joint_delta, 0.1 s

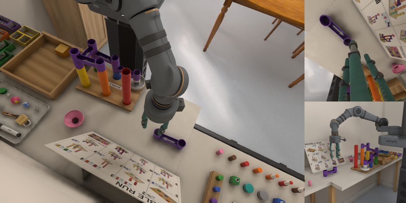R joints 8 -65 63 65 -17 61 -48, 477 372 144, -1 -1 -100, 100 -4 -1, 56. Torso joints 861. Base. Camera 747 394 791, -49 -9 -87, -36 93 11

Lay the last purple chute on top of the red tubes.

R428553566409494517514500 T497 B500500500
